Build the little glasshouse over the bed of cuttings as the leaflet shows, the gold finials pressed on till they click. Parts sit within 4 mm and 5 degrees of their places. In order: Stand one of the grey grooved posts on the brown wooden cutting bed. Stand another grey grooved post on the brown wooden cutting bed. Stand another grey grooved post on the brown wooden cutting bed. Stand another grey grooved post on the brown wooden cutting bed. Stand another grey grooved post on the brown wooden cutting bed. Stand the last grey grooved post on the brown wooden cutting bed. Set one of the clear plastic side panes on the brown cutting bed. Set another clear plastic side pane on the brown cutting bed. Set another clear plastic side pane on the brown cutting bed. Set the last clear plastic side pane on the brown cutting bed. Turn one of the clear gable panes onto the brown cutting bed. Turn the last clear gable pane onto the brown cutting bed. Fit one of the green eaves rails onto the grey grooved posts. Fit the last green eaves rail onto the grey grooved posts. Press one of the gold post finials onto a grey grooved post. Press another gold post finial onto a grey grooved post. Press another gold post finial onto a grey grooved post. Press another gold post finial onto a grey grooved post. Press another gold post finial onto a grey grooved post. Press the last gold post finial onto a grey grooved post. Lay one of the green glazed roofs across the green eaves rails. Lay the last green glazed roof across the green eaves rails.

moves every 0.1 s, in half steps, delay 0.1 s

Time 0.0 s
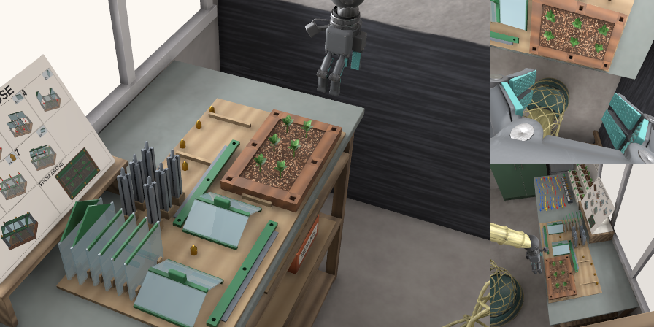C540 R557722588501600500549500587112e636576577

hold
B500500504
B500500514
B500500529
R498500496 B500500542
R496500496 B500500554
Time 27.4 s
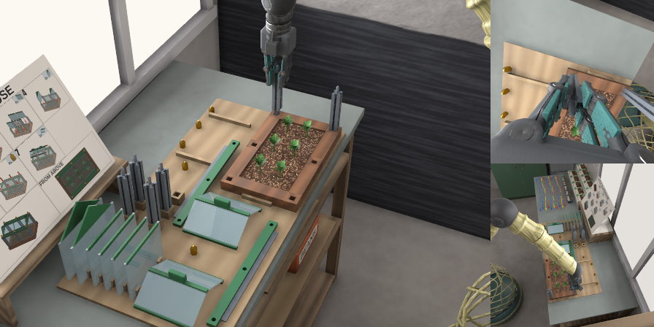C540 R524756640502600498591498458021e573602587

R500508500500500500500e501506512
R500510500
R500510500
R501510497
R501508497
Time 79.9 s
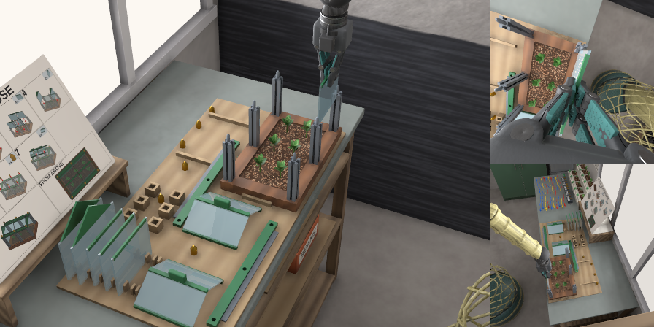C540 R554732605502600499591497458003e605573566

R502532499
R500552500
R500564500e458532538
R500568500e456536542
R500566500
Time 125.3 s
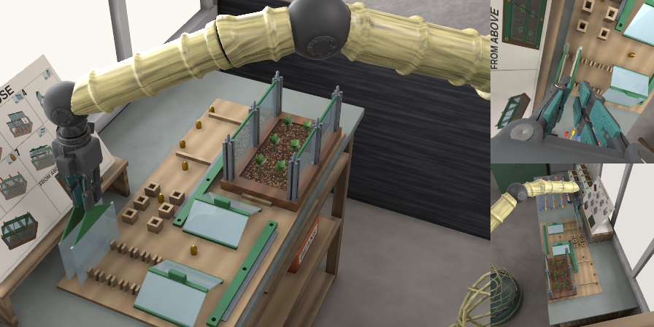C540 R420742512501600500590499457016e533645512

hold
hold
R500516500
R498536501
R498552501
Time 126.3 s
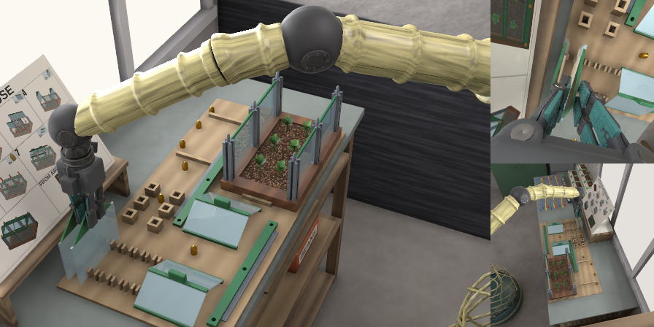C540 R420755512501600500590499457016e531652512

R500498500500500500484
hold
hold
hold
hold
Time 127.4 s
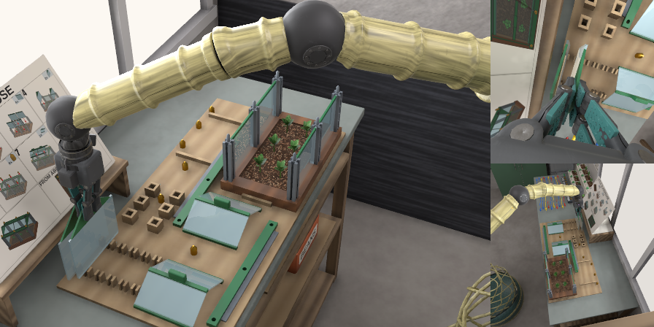C540 R420748513501600500590499457003e532648512

R526402524500490500500
R544414543500484500500e539406525
R559428559500478500500e547400533
R571444568502474499500e550404538
R576458572502472499500
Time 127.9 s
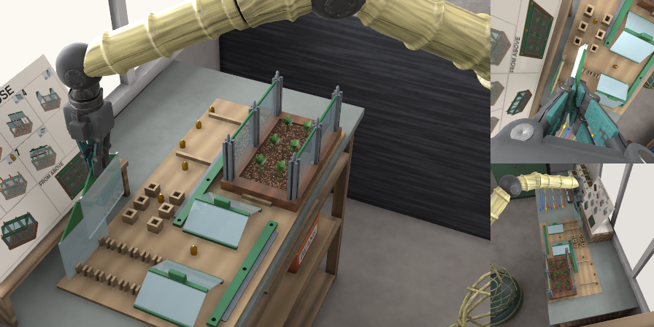C540 R429724521500600500595500468003e542625517

R578466575502472499500
R579474577501472497500
R580478579501472497500
R580482579499470498500
R580482579500470500500
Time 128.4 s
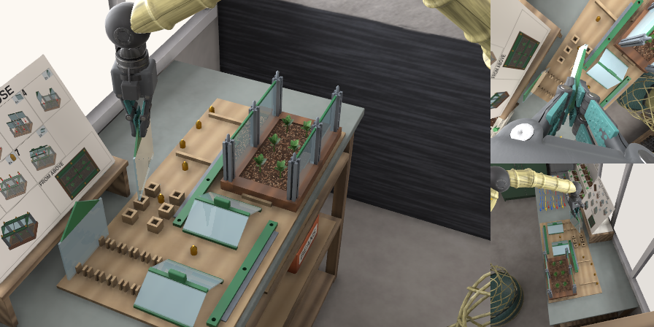C540 R450716541500600500600500494003e556603530

R580482579502472499500
R582482577502472499500
R579484577501470497500
R580484579501470497500e561462575
R580482579502470499500e563466575
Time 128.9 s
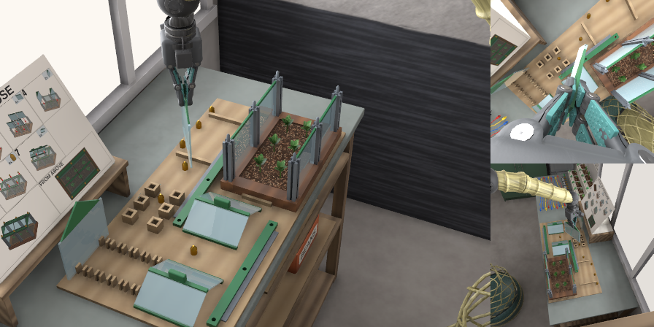C540 R472711562500600500598500522003e572589547

R580482579502472499500
R581482576501472497500
R581482576499470498500
R580482579500470500500
R581482580502472499500
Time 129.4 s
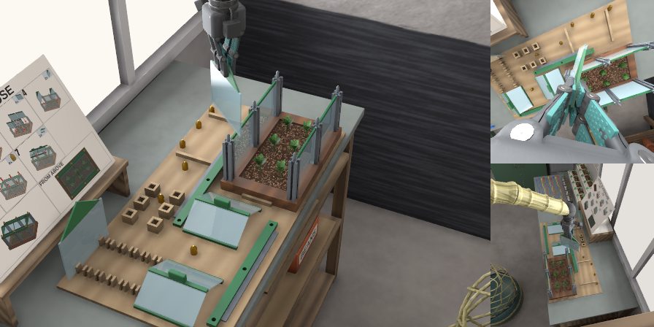C540 R493707583500600499588500548003e591581567

R582482577501472497500
R581482576501472497500e579492570
R580482579502470499500e582496567
R580484579502470499500e583500562
R580484579502472499500e567490524
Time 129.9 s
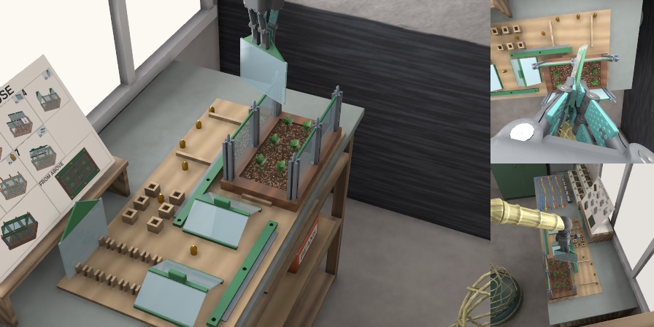C540 R515703604500600499571500570003e613577586

R580484579502472499500e533472460
R579488574503472498500e507466428
R574502570503472498500e497478442
R567518566503476498500e490490468
R547546551502484499500e467502479
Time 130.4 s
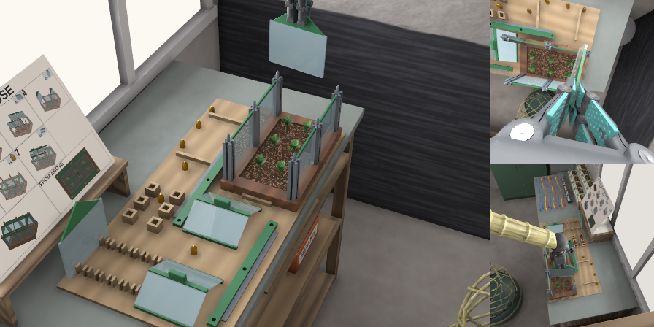C540 R537701624500600499549501587003e623572581

R524564528502492499500e440510480
R507562507e434512482
R502546499e454512493
R503524501
R503506501500500500500
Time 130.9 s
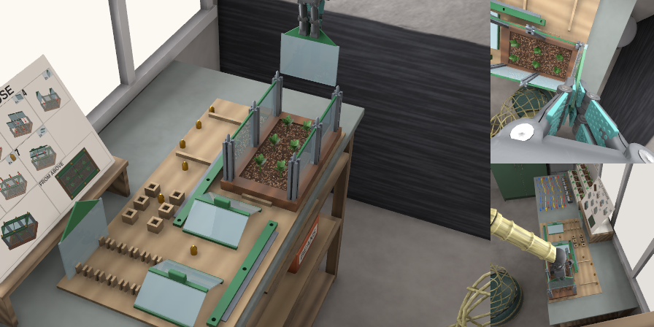C540 R543716631501600500542500591003e612574578

hold
hold
hold
R500498500
R498502501
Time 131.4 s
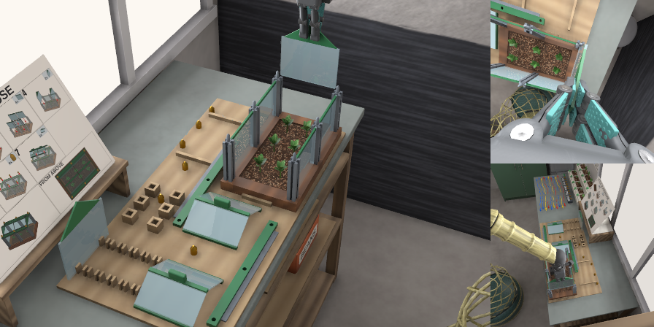C540 R543716631501600500542500591003e611575578

R497506499500498500500
R496508498
R497506499
R499506498
R501508497
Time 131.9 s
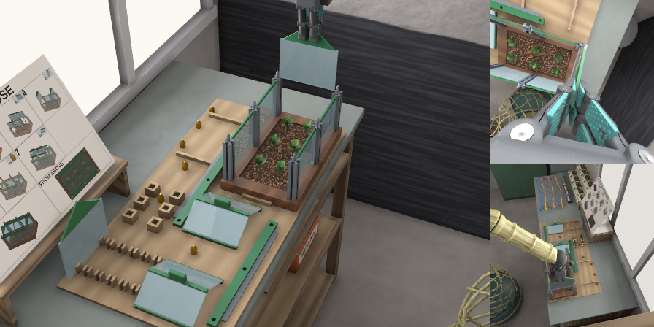C540 R543718631501600500542500591003e610575579

R502508499
R500508500
R500508500
R502508499
R501506497
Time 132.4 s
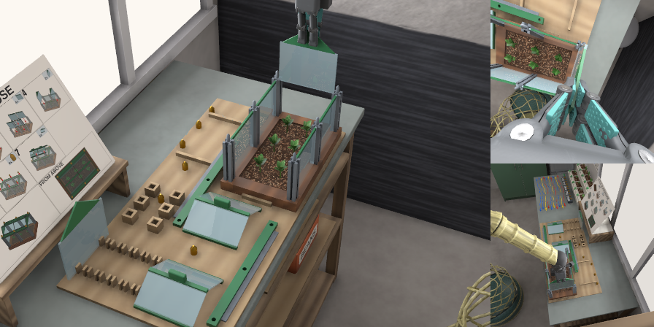C540 R543721631501600499542500591003e609576580

hold
hold
hold
R500514500
R500532500
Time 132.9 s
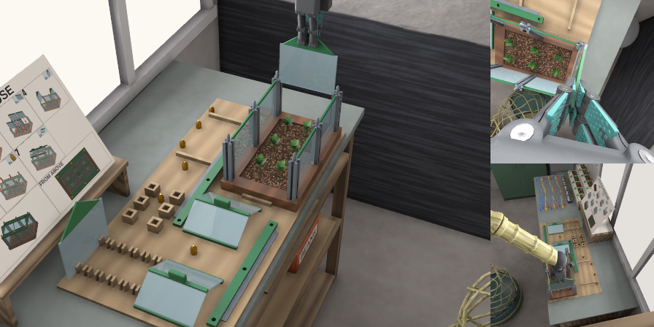C540 R543722631501600500542500591003e608577580

R500552500
R500562500
R502568499
R501566497
R501562497
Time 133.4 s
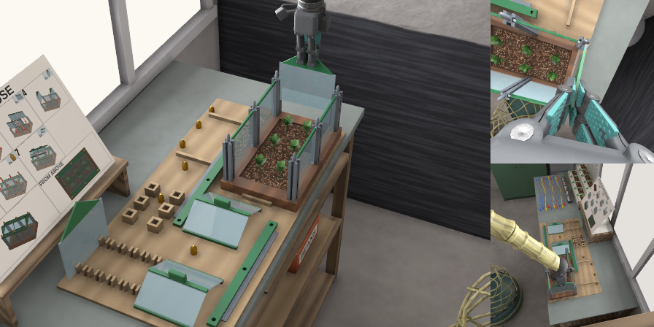C540 R543738631502600499542500591003e600583586

R502554499
R500538500
R500522500
hold
R501500497
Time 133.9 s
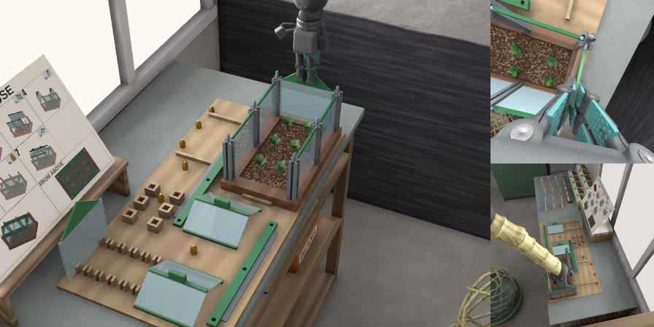C540 R543749631502600499542500591003e593590591

hold
hold
hold
hold
R500500500500500500510
hold
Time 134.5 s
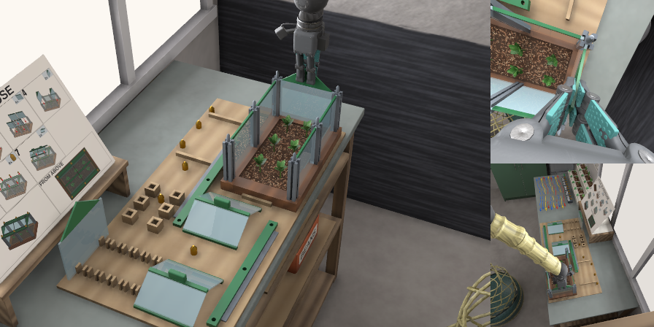C540 R543749631502600499542500591003e593590591

hold
hold
hold
hold
R501480497
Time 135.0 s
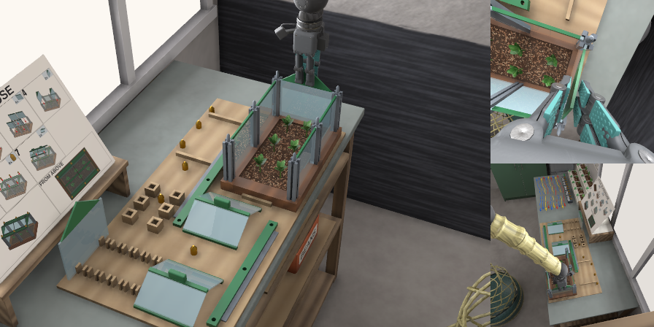C540 R543749631502600499542500591016e593590591

R499456498
R501428497
R498412494500502500500
R482416481500506500500
R462434465500512500500
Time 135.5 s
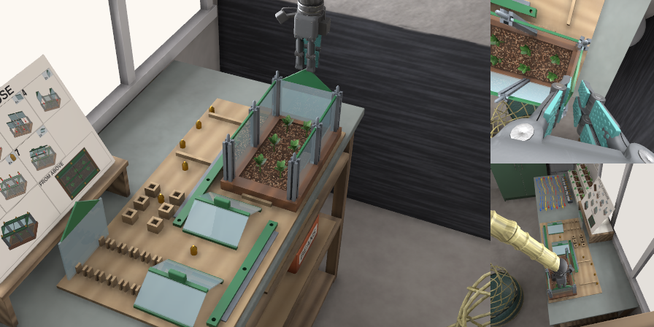C540 R543736631501600500542500591016e600583585

R440458447500520500500
R422478432500526500500
R417492424500528500500
R417500424500530500500
R418502425498530501500
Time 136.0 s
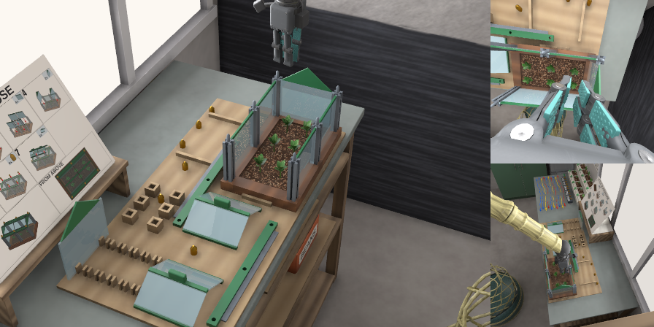C540 R526725616501600500559499581016e592580567

R417504424498528501500
R415504425498528501500
R417504424499530503500
R418504425499530503500
R418504425498528501500
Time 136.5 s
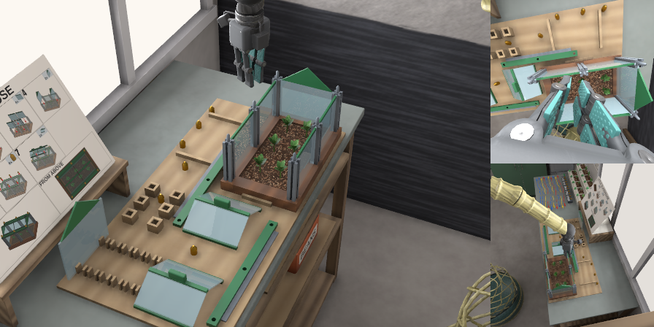C540 R503726596501600500579499561016e576586547

R418504425498528501500
R417506424499528503500
R417504424501528502500
R418502425501530502500
R418504425498530501500
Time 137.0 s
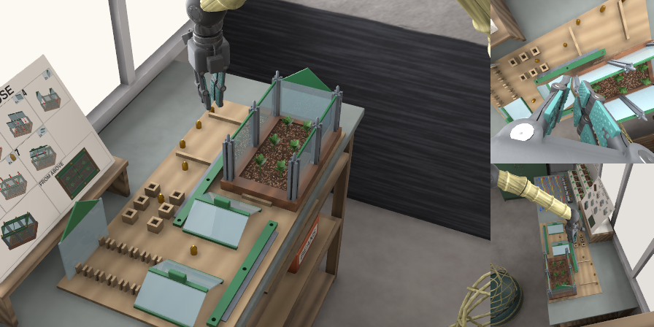C540 R480727576501600500593499537016e563596528

R418506425498528501500
R418504425499528503500
R418504425499528503500
R418504425499528503500
R418504425500530500500
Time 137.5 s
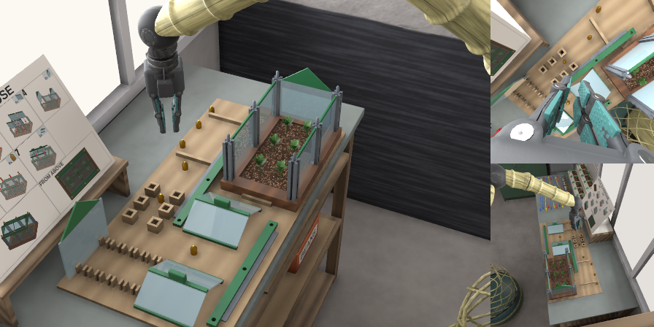C540 R458728555501600500599499511016e553610513

R418504425500530500500
R418504425499528503500
R418504425499528503500
R418504425498528501500
R417510428498528501500
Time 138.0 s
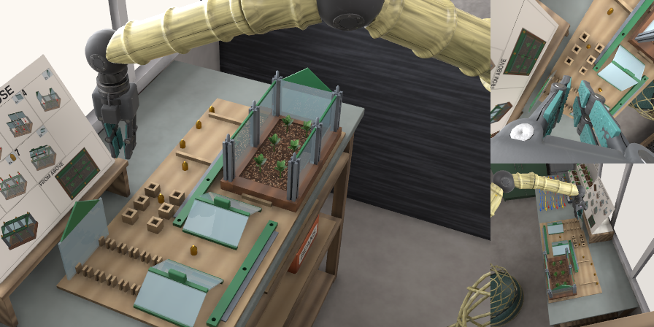C540 R435729535501600501599499483016e543628503

R419518431499528503500
R430534436499526503500
R442546447498520501500
R465550470498512501500
R484546491
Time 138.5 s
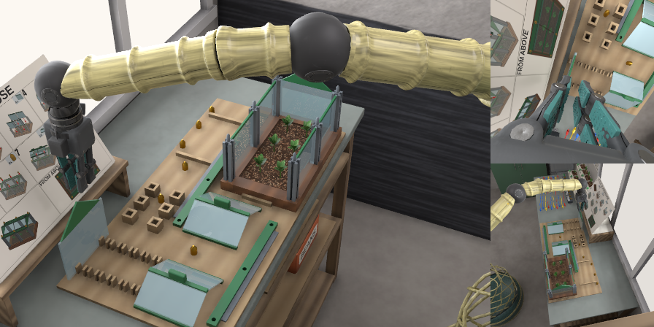C540 R415735517502600501591499460016e532654504

R496524501499502503500
hold
hold
hold
R499518503
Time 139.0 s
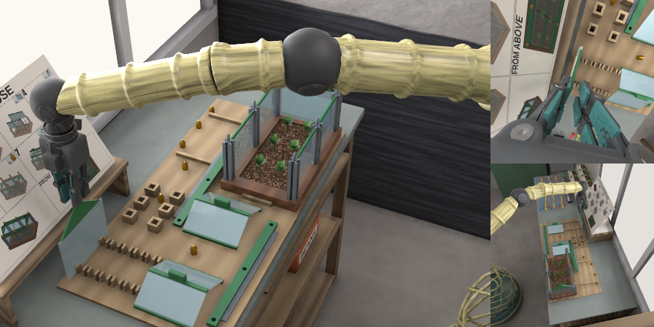C540 R413742515501600500590499457016e530659505

R499536503
R498552501
R500554500
R502544499
R502526499
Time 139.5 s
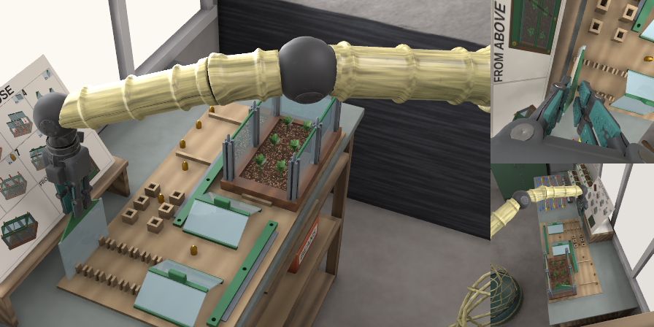C540 R413752516501600500590499457016e529664506

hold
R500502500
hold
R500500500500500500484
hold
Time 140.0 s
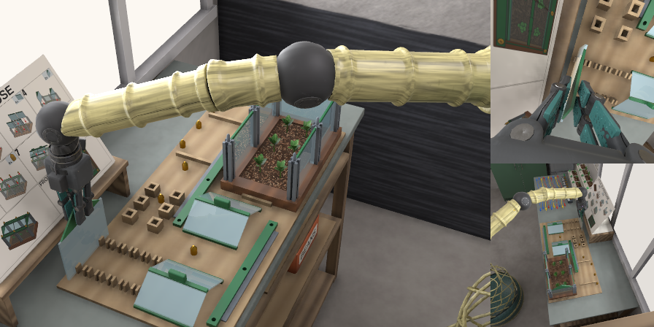C540 R413755516501600500590499457016e528666506

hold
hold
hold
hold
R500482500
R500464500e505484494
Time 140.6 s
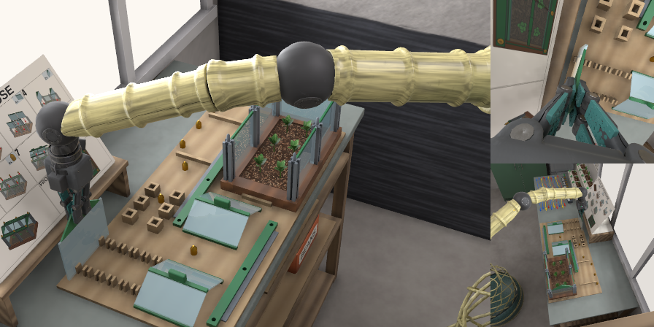C540 R413755516501600500590499457003e528666506

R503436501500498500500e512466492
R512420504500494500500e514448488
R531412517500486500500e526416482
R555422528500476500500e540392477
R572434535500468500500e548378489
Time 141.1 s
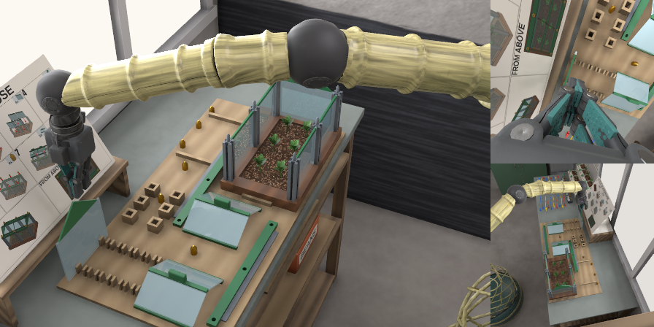C540 R417737518500600500593500464000e532653503

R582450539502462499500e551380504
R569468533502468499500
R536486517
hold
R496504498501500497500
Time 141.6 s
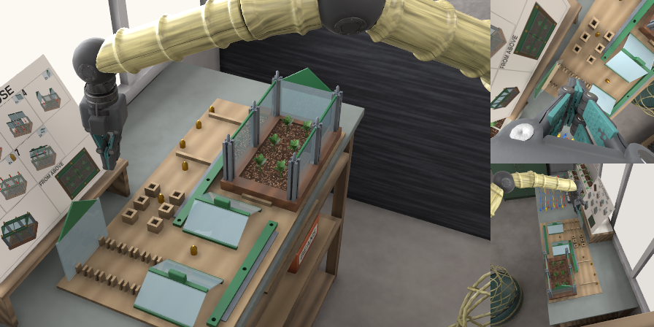C540 R433727525500600500599500487000e543628502

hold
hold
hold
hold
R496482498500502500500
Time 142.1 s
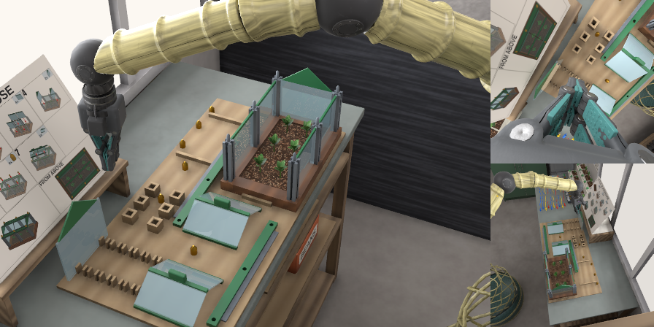C540 R432727525501600500599499487000e543628502

R491466497500504500516
R475468488499510498500
R454488478499518496500
R432522471499526496500
R424552467499530496500
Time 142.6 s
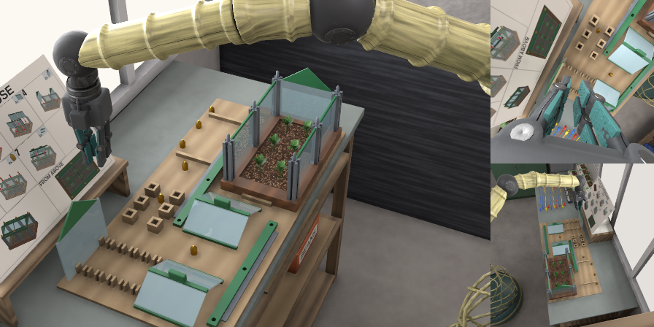C540 R425722522503600500597498477016e540633504

R434572470498528497500
R447580476498522497500
R468568485497514499500
R486552493498506501500
R498522497
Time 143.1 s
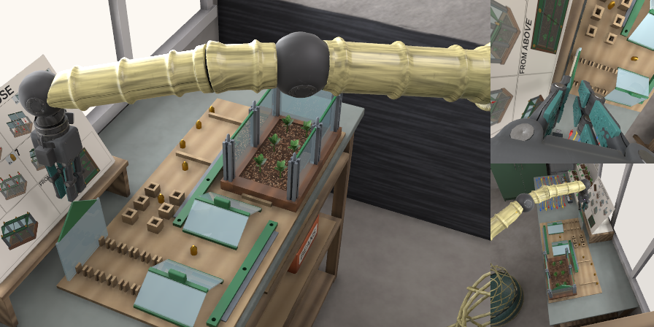C540 R411740516506600499591494458016e527665513

R501506497
hold
R500502500
hold
hold
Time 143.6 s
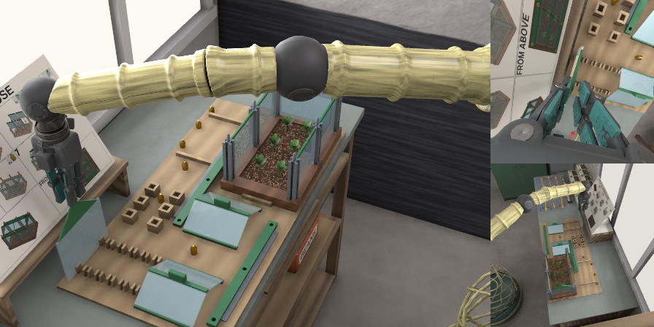C540 R410742516505600499591494458016e527667513

R503516501500502500500
R503536501
R503552501
R502552499
R503542498
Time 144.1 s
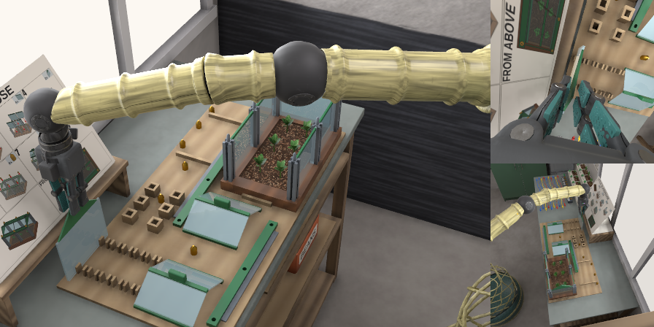C540 R411750516506600498590494457016e526670513

R502524499
R502510499
R502504499
hold
R500500500500500500484
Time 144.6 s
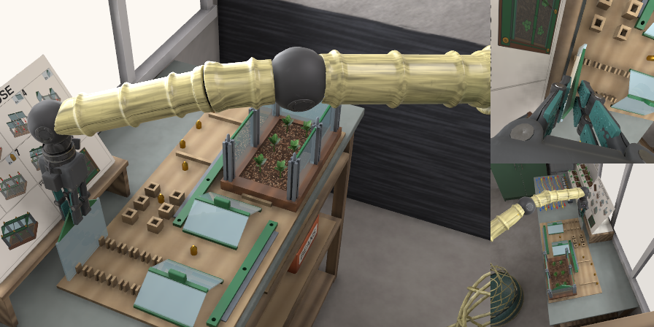C540 R411755516505600498590495457016e526673513

hold
hold
hold
hold
hold
R500482500
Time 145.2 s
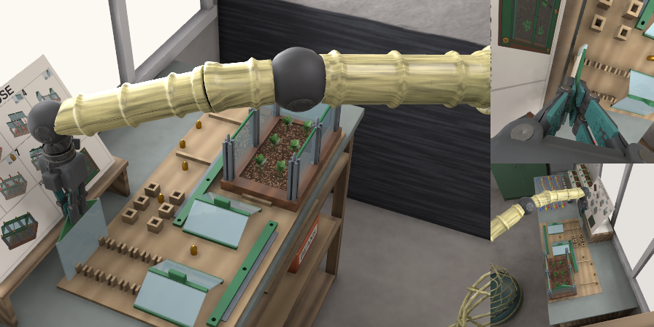C540 R411755516505600498590494457003e526673513

R500462500
R501436502
R508418504500496500500
R530412516500486500500
R557418527501474502500e539370461
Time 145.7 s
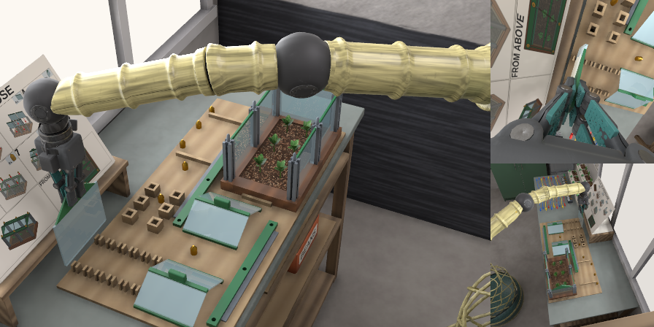C540 R412741517505600498591495460003e527665512

R574432534501468502500e552368460
R584446537503464501500
R585460544502462499500
R585466544502460499500
R587466542502462499500
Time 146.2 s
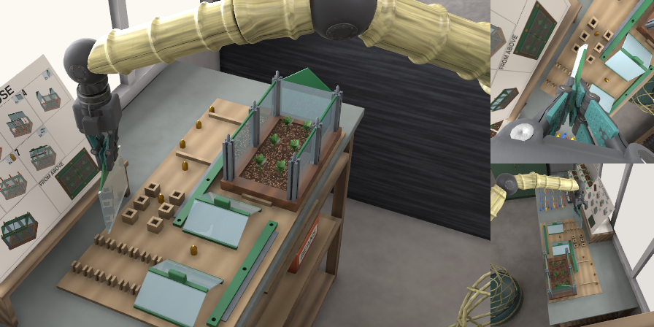C540 R433726527504600500600496491003e541631504

R587466540500462500500
R584466542500462500500
R584466542502462499500
R584466542502460499500
R586466541499460498500
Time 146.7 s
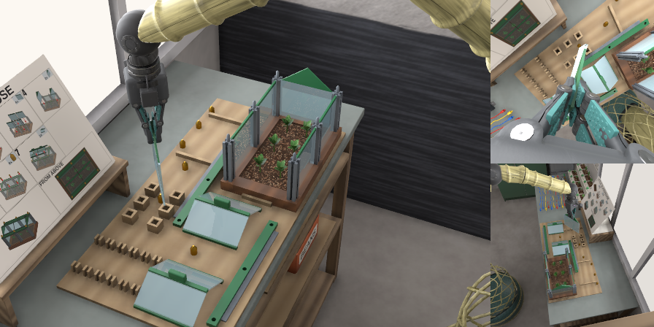C540 R456718538502600501596498527003e557607507

R587466542499462498500e559434530
R584468542500462500500e562438530
R584468542502462499500
R584466542502462499500
R584466542499462498500
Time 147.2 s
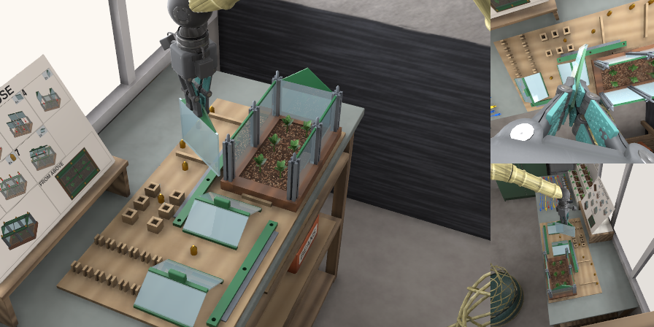C540 R480709549501600501580498559003e574588516

R586466541499462498500
R584470542499462498500
R583474540499462498500
R578490539500464500500
R569510533500470500500
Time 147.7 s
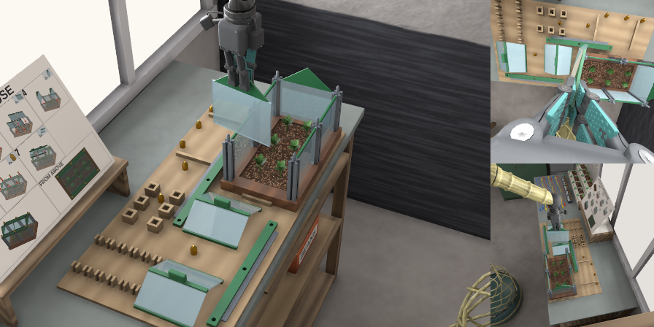C540 R503702559501600500554500584003e593574530

R546538522501480497500
R522560511501488497500
R505562504
R501548502
R502522499
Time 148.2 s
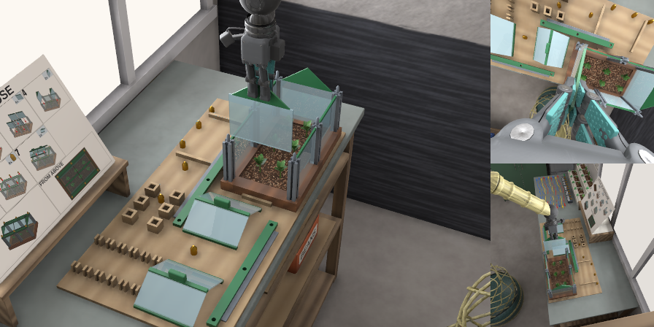C540 R511714564502600500542499591003e595573539

hold
hold
hold
R500500500
R500504500
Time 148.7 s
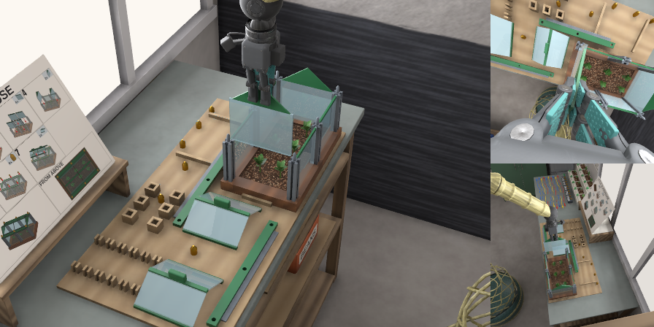C540 R511716564502600500542499591003e593574540

R502506499
R502508499
R500508500
R500508500
R502508499
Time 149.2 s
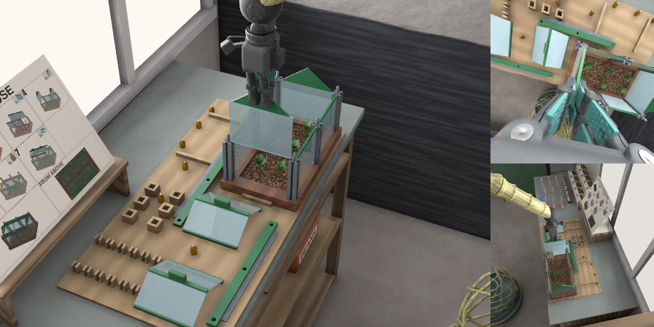C540 R511718564502600500542500591003e592575540

R502508499
R500508500
R500510500
R500508500
R502504499
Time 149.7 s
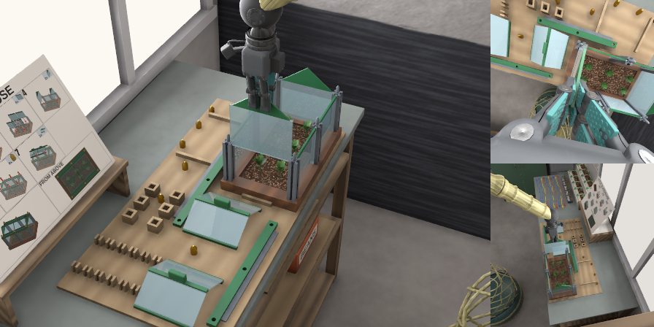C540 R511721564502600500542500591003e590576541

hold
hold
hold
R499516498
R499534498
